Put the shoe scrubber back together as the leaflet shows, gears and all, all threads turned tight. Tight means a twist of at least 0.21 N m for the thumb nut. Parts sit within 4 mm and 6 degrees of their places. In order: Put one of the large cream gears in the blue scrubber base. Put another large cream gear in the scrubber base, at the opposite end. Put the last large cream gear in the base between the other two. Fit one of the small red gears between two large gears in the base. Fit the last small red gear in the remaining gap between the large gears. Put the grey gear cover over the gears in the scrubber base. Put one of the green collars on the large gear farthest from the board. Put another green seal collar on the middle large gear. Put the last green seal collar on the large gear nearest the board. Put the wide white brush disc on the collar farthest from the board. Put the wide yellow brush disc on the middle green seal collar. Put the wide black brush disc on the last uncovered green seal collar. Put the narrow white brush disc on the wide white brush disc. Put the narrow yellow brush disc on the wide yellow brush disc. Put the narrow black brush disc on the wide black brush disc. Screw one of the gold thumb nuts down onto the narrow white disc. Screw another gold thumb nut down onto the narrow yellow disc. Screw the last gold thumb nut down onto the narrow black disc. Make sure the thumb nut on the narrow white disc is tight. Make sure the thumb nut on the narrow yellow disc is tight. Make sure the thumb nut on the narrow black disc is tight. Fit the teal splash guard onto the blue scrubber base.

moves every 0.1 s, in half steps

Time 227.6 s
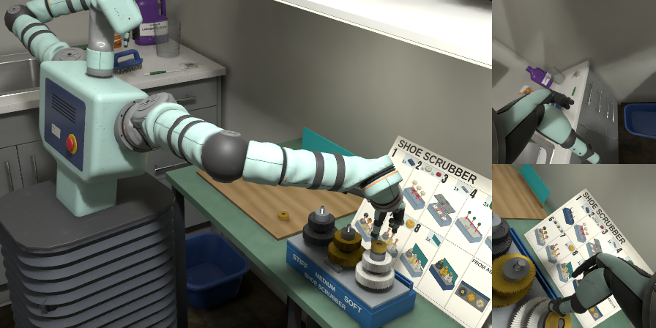C527 R584673510500600500571500571033t522506605i512568605m506536562e499616487 L413631732500600500480500402081t513510603i518411604m503410605e338606694

R520498455e518502512
R491500455t493502500
R464500466t492497500
R453500482t494492500
R453500502t499487501
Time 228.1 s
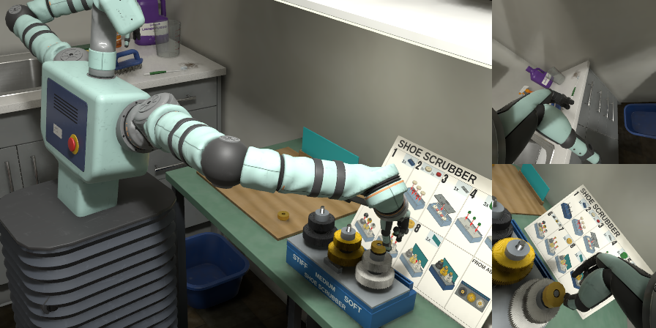C527 R582673502500600500570500571018t506521603i512568605m506536562e495619484 L414630731500600500480500402081t513510603i518411604m503410605e337607693

R465498523t505486502
R480494539t510491501
R502494541t511498501
R521496535t510504501
R536500522t505506500
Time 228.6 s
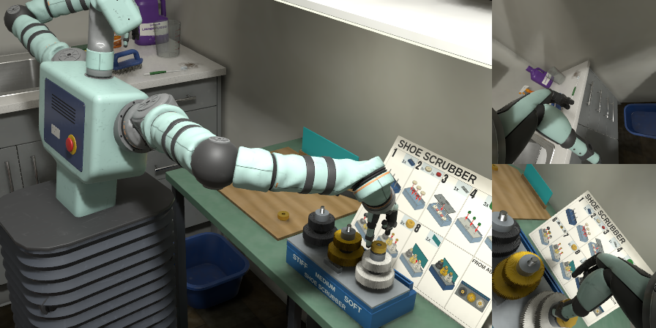C527 R580673510500600500571500571038t516502604i512568605m506536562e494618484 L413631731500600500480500402081t513510603i518411604m503410605e338606694

R544500503t500508500
R536496473t497507500
R518496451t495505500
R487498454t495502500
R462498468t496499500
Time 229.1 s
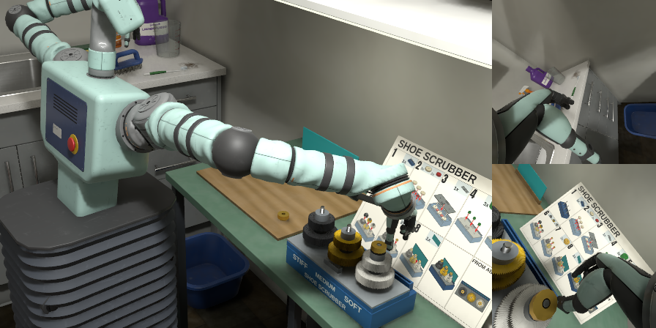C527 R587673504500600501571500571024t514515604i512568605m506536562e501616488 L414631731500600500480500402081t513510603i518411604m503410605e337606694

R451498488t498495500
R453498509t502490501e454518474
R463498523t507487502e469512483
R474496536t512484503e483502492
R490494541t519484504e504494503
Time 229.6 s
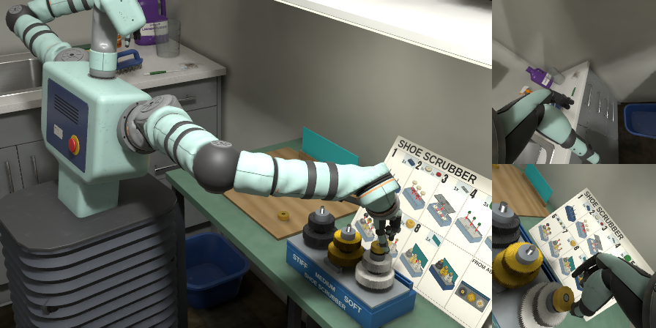C527 R580673505500600500570500572024t490515600i512568605m506536562e492619483 L414630730499600500480500402081t513510603i518411604m503410605e337607693

R504494540t527487504e520492510
R520496531t534493505
R532496515t539500505
R529498490t538505503
R517500467t536510501
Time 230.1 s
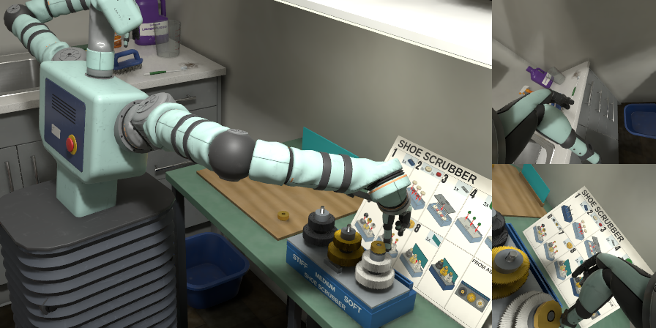C527 R587673507500600500569500572041t505498603i512568605m506536562e501616488 L413630731500600500480500402081t513510603i518411604m503410605e337606694

R489500465t529514499
R461498472t520513498
R440498482t516508498
R432496492t516499499
R447496499t519490500
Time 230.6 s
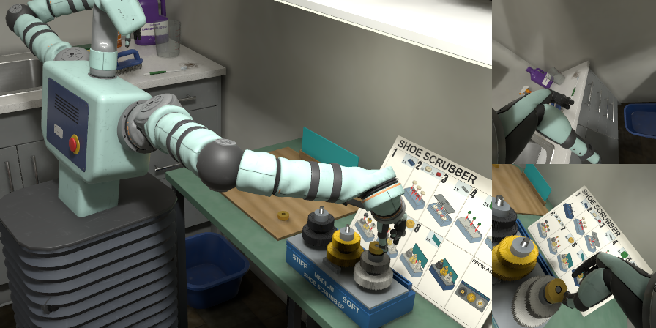C527 R580673500500600500570500572015t510524602i512568605m506536562e492619483 L414630731499600500480500402081t513510603i518411604m503410605e337606693

Rt523486501
R483496511t524488500
Rt526488499
R486496509t527489499
Rt528490498
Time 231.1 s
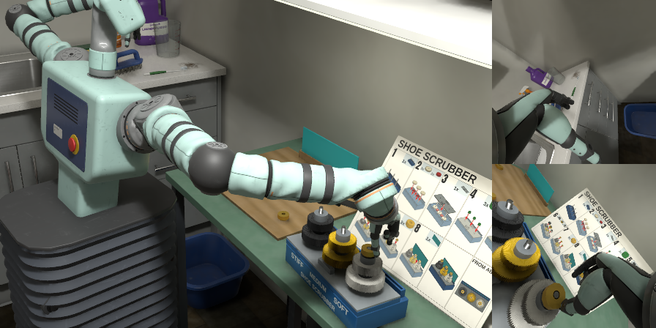C527 R578673500500600500569500572027t508512604i512568605m506536562e491620482 L414630731500600500480500402081t513510603i518411604m503410605e337606693

hold
hold
Rt528494498
hold
hold
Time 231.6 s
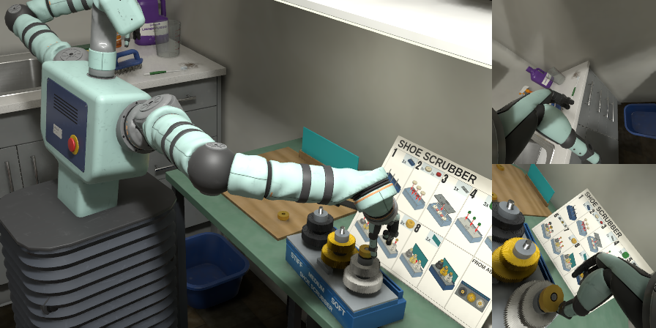C527 R578673500500600500569500572032t510507604i512568605m506536562e490620482 L414630731500600500480500402081t513510603i518411604m503410605e337606693

Rt527498498
hold
R489496504t526499499
R493496494t526500499
R491496486t525500499
R471498484
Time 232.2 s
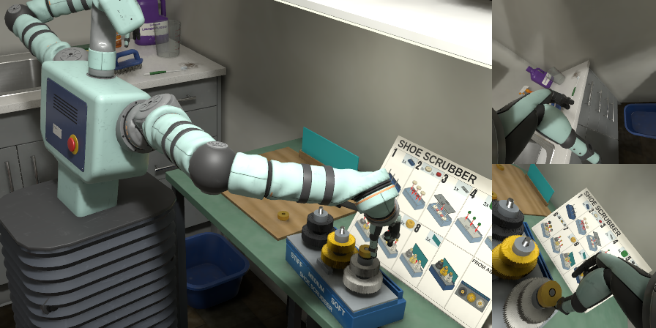C527 R578673498500600500569500572028t516512605i512568605m506536562e491620482 L414630731500600500480500402081t513510603i518411604m503410605e337606693

R452498486t518496498
R445498499t517491498
R451502510t517488499
R467502512t518488499
R480504510t521489500
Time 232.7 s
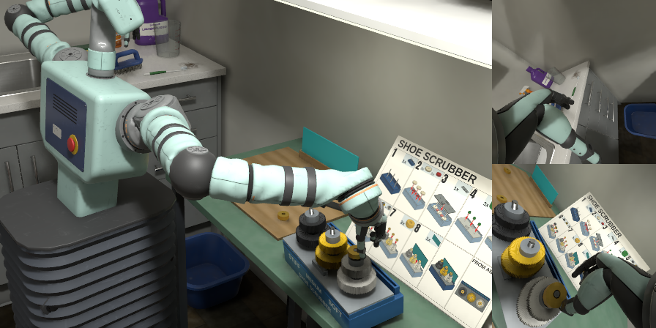C527 R570672496500600500569500572028t508512604i512568605m506536562e483621479 L413630730500600500480500402081t513510603i518411604m503410605e337606693

hold
Rt523493500
Rt505501500
Rt491505501
R499498496t485505501i500495500
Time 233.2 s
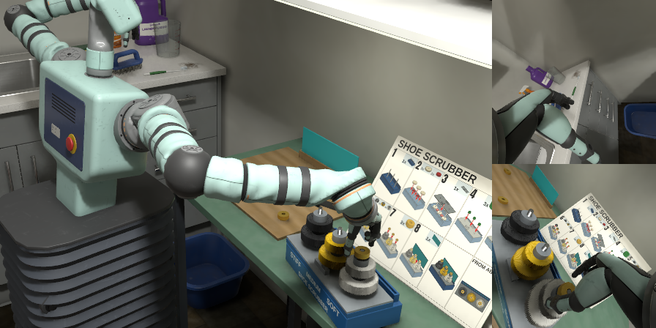C527 R568673497500600500570500571035t524504604i512568605m506536562e482621478 L413631731500600500480500402081t513510603i518411604m503410605e337606694

R498500491t488504500
R492498490t493503500i500495500e495512497
R489496492t497503500i500495500e493514496
R491496494t499504500i500495500e494504499
R495496497t500504500i500495500e498498500
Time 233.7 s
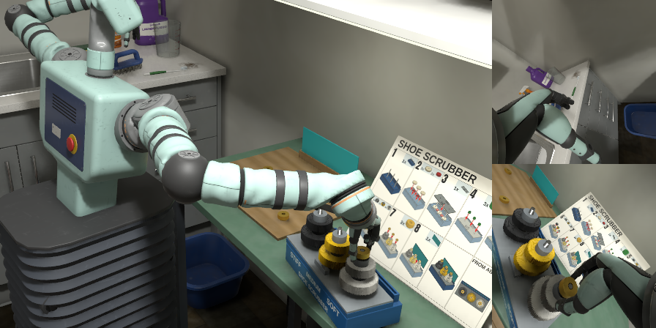C527 R567673495500600500571500571026t513510605i512561605m506536562e480623478 L413630731500600500480500402081t513510603i518411604m503410605e338606694

Rt500504500i500495500
Rt500505500i501500500
Rt500505500
Rt500505500
Rt500506500
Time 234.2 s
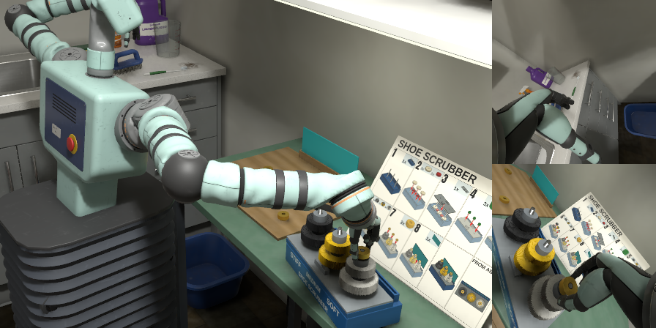C527 R567673495500600500571500571019t513516605i513561606m506536562e480623478 L413630731500600500480500402081t513510603i518411604m503410605e338606694

Rt500506500
R502498502t500506500i500499500
R509496506t500505499i500495499
R514496509t501516495i501485496m500500498
R516496510t502527491i503477492m500500497
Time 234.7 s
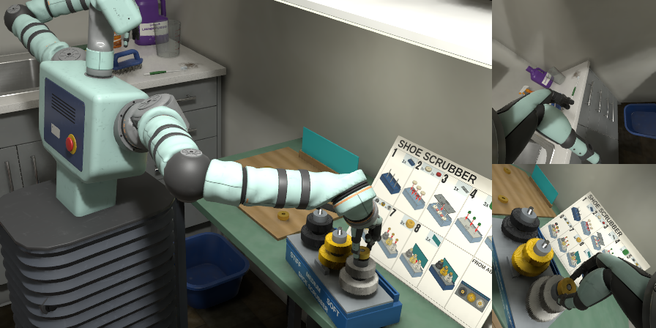C527 R568673496500600500571500571018t514516605i513556604m506536562e482622478 L413630731500600500480500402081t513510603i518411604m503410605e338606694

R520496512t501532489i503478492
R523496515t500534488i503483493m500500497
R525496515t499534489i502487495m500500497
R527498518
R527500518i502486494m500500497
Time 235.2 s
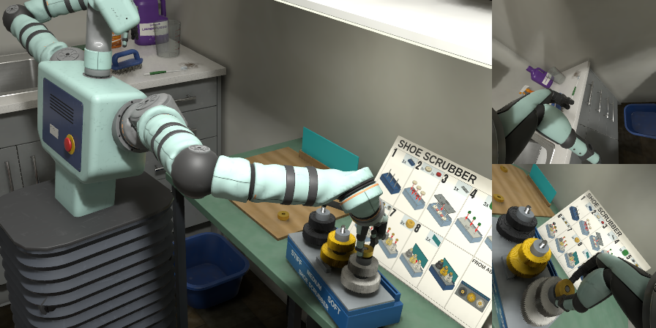C527 R571672497499600500571501571018t516512605i514549603m506536557e486621480 L412630731500600500480500402081t513510603i518411604m503410605e338606694

R527500518t500536489
R525502517m500500497
hold
Rm500501498
hold
hold
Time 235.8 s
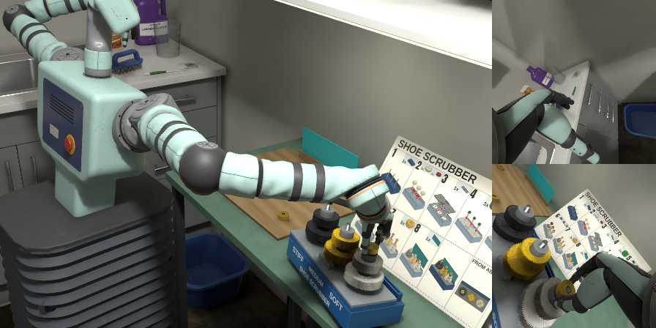C527 R574672499499600499571501571019t517510605i514547602m506537553e489620481 L412630731500600500480500402081t513510603i518411604m503410605e338606694

R507504507m500501500
R501504504
R499502504
R497502504
R497500504
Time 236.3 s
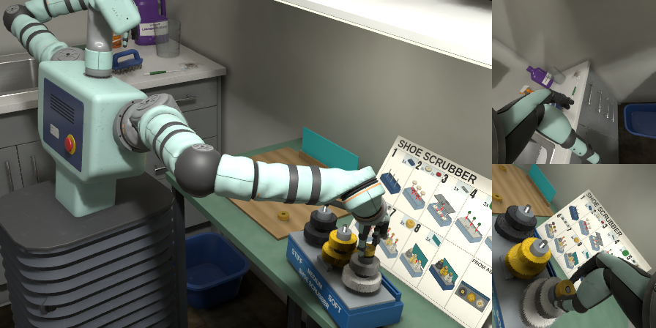C527 R572673498499600500571501571019t517510605i514547602m506538553e486621480 L412630731500600500480500402081t513510603i518411604m503410605e338606694

R498498502
R498498502
R496496501
R496494501
R496492501
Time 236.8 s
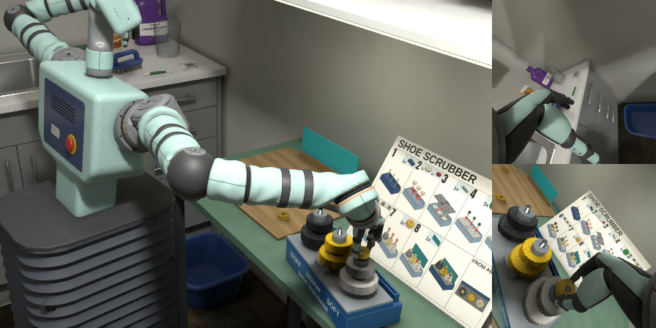C527 R569673496500600500571500571018t517512605i514549603m506538553e483622479 L413630731500600500480500402081t513510603i518411604m503410605e338606694

R492492498t499534489i503485493
R490492498
Rt499530491i503481491
Rt498528491i500481492
Ri500480491
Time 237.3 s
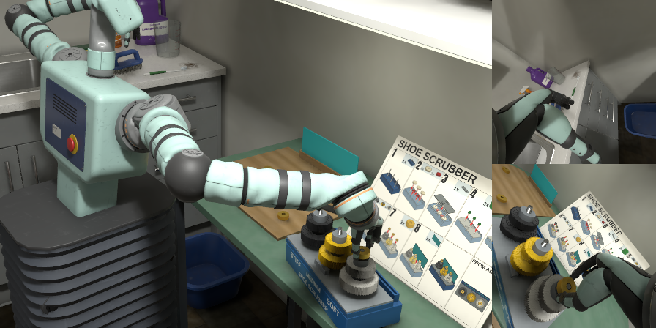C527 R568673496500600501571500571016t517517605i514553604m506538553e481622478 L414630731500600500480500402081t513510603i518411604m503410605e338606694

Ri503478490
Rt500521495i503483494
Rt500507499i501494498
Rt500499500i500501500
R496494499500500500500t500499500
R496494499500498500500t500499500i500502500
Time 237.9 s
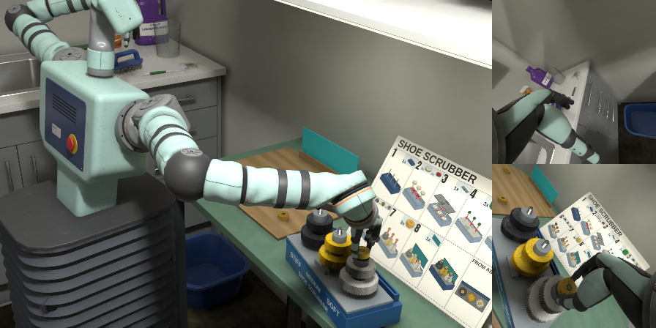C527 R568673496500600501571500571018t516515605i513555604m506538553e481622478 L413630731500600500480500402081t513510603i518411604m503410605e338606694

R492496498500482500500t500498500i500502500
R491498496500466500500t500494499i500505500m500500501
R493498496500460500500t498496500i500508501m500499505
R496498499500462500500t498499500i501508501m500498506
R498496500500476500500t497502500m500499506
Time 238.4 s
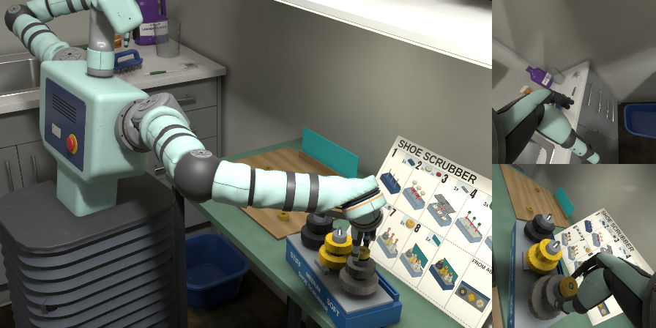C527 R567673495500600501548499588027t515511605i512564605m506537557e486623480 L413630731500600500480500402081t513510603i518411604m503410605e338606694

R498496500i500501500m499500505
hold
hold
R496496499500494500500t500503500i500498500m500500501
R496496501498488500500t500505500i500495500
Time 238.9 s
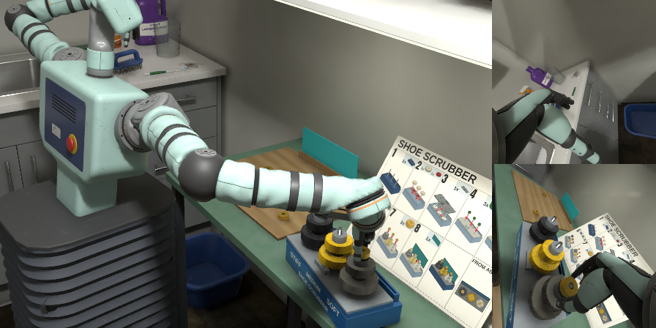C527 R567673495500600501543499590025t513513605i513565605m505537562e488623480 L413630731500600500480500402081t513510603i518411604m503410605e338606694

R498496502498486500500t500505500
R496496501500486500500t500505500i500496500
R496496499500492500500t500504500i500496500
Rt500504500i500496500
Rt500505500i500496500
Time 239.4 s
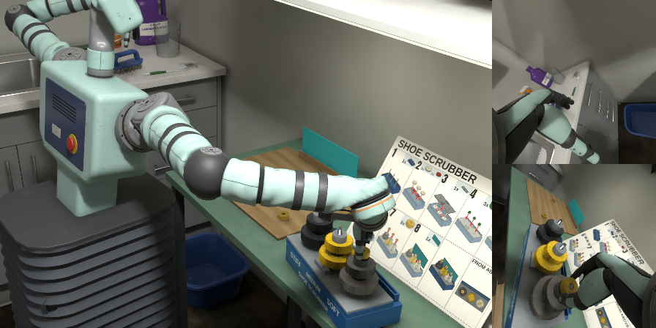C527 R566673495500600500535500594016t513520605i513560605m505537562e490623481 L413630731500600500480500402081t513510603i518411604m503410605e338606694

Rt500501500i500499500
Rt500510498i501490498m500500499
R498498500500502500500t502520494i503480494m500500497
R498498502500516500500t503527490i504474490e487512493
R498498502500534500500m500500497
R498498502500548500500t504527489i503474490m500500497
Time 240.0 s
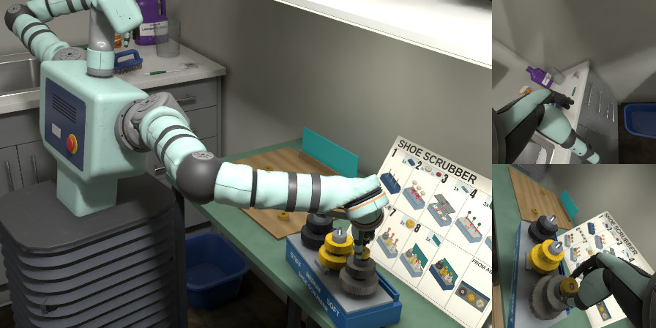C527 R566673495500600500551501586013t510522604i515557605m505537559e486624480 L413630731500600500480500402081t513510603i518411604m503410605e338606694

R496496501500558500500i502475490
R498496502500562498500t508527490m500500497
R498496502500562498500t511527490
R498496502500562500500
R500496498500564500500t513527490m500500498e484438507
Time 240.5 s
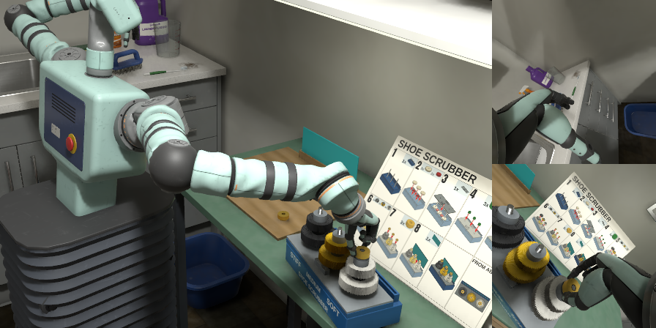C527 R566673497499600500590501543009t510524604i518555605m505537555e476618477 L413631731500600500480500402081t513510603i518411604m503410605e338606694

R505498497500564498500
R505498497500558498500
R502498490500536500500t502520491m500501499
R499498485t495511495i500483492m500501499
Rt495507497
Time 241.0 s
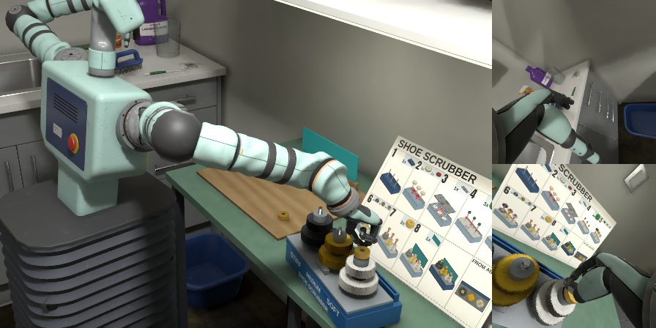C527 R567673499500600501599500511000t521541598i516546603m505538553e476605480 L413631732500600500480500402081t513510603i518411604m503410605e337606694

Rt495508497
R495498483498502500500i501483492
Rt495500501i500490496m500500502
R498498481t493484505i498506501m500499506
Rt493473505i498517502m500500507
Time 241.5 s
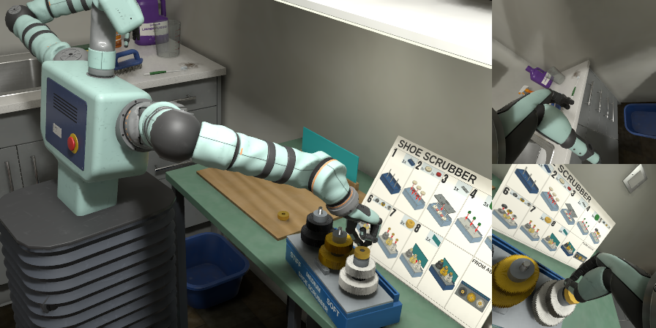C527 R567673499501600501599499511000t520540599i515548604m505537556e475605480 L413631732500600500480500402081t513510603i518411604m503410605e337606693

R496498479498496502500t493472505i498519502m500500505
R495502476498466502500t490468505i497519501m500500505
R496502481500434502500t489475501i499507500
R500500492500418502500t496491500i500501500
R502498502500414500500t500502500i500498500e533562497
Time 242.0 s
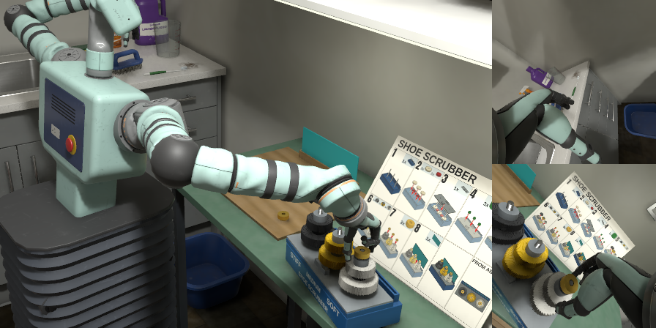C527 R566673494500600500582501557032t511507604i513567605m505537563e476615478 L413630731500600500480500402081t513510603i518411604m503410605e338606694

R501496504500416500500i500498500
R500496502500422500500t502505500
R498496500500452500500t501503500
R498496500500484500500
hold
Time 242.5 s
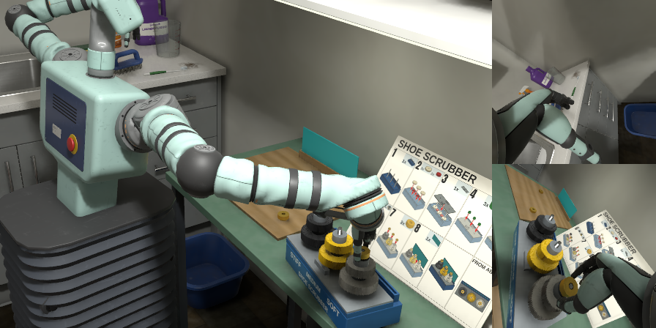C527 R567673495500600500548500588025t513513604i513565605m505537563e486621480 L413630731500600500480500402081t513510603i518411604m503410605e338606694

R496496499
Rt500502500i500498500
R496496501t500504500i500495500
R494496501500502500500t500504500
Rt500504500i500495500
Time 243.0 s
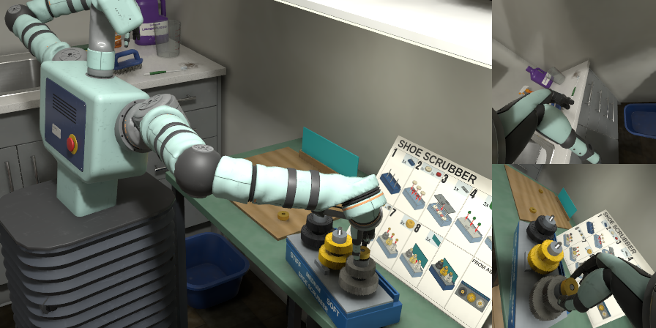C527 R566673496500600500549500587020t513516604i513561605m505537563e486621480 L413631731500600500480500402081t513510603i518411604m503410605e338606694

Rt500504500i500495500
Rt500504500
Rt500504500i500501500
Rt500504500i500501500
R498498500500502500500t500507498i501491498m500500499
R498498500500518500500t501515496i502482495m500500497
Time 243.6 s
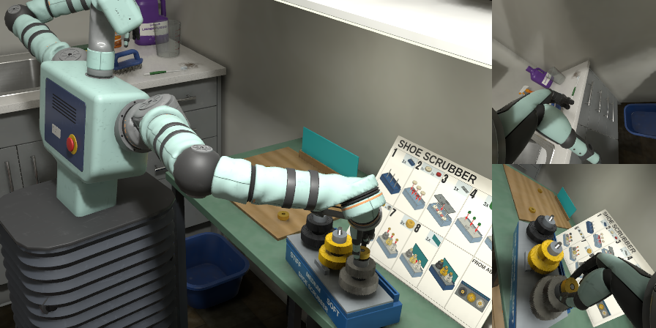C527 R566673496500600500551500586014t513521604i513559605m505537562e485621480 L413630731500600500480500402081t513510603i518411604m503410605e338606694

R498498502500534500500t502523492i503475491
R498496500500540500500t502523492i503475491m500500497
R498496498500542498500t502524491i504476491m500500497
R501496496500542498500
R501496494500542500500t504524491m500500497e478484498
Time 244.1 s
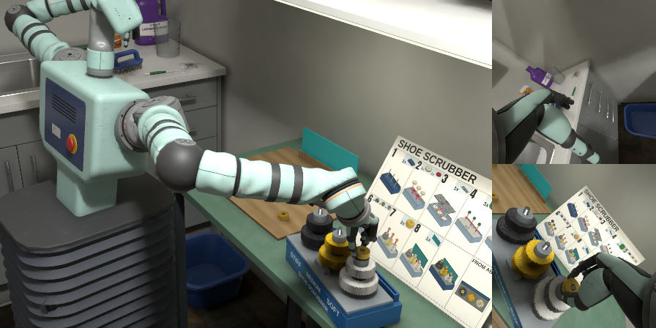C527 R566673496500600500580500560010t511523604i519555605m505537558e478618478 L413631731500600500480500402081t513510603i518411604m503410605e338606694

R500496498500542500500
R500496500500542498500
R500496500500542498500t507523491i496478490m500500498
R500496498500542500500
R503496496500542500500t511523491m500500498
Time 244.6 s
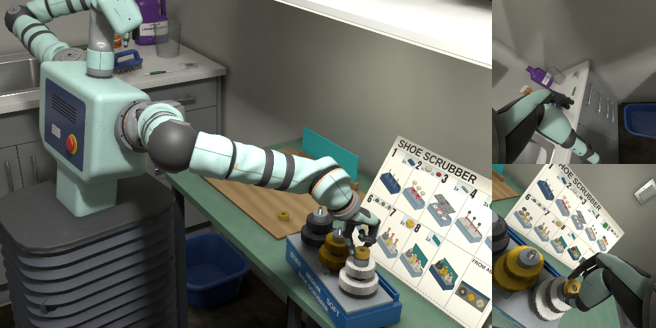C527 R566673497500600500597500525010t507523603i516554605m505537555e475609479 L413631732500600500480500402081t513510603i518411604m503410605e338606694

R504498493500540500500t513524491i500478491m500501498
R502496488500526500500t507523491i502478491
Rt497515494i502479490
Rt496506498i504481491
Rt496506498i504481491
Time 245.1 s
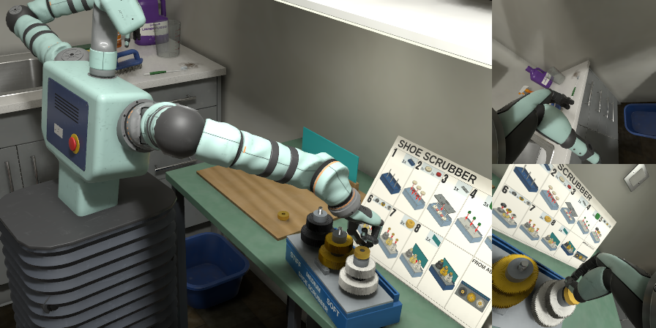C527 R567673498500600501599500511000t521543597i515547603m505538553e476603481 L414631732500600500480500402081t513510603i518411604m503410605e337607693

hold
R497486495t495506497i503480490
R501478504t496507497i504479490
R498462502
R496458499t496509496e491502496
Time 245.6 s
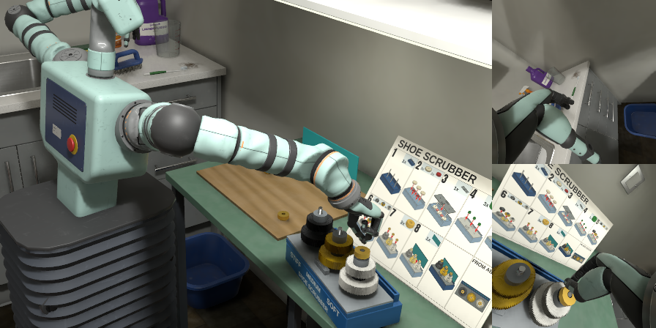C527 R567668499500600500600500510000t520541599i514543603m505538553e476602481 L413630731500600500480500402081t513510603i518411604m503410605e337607693

R498472502t493490505i499505502m500499510
Rt492493505i499503502
Ri500502502
Rt495499502i500498501
R498496498t499502501i501496501
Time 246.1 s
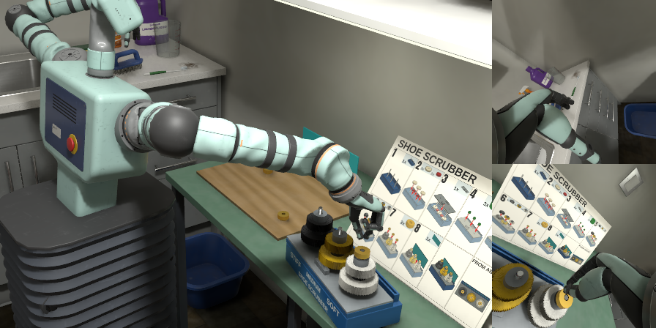C527 R567666499500600500599500510000t513535604i514546606m505537563e475603481 L414631731500600500480500402081t513510603i518411604m503410605e338606694

Rt500502500i501495500
Rt501512496i502487495m500500498
Rt502520492i503480491m500500497
Rt502516494i503485494
R497496504t502510496i502491496m500500498
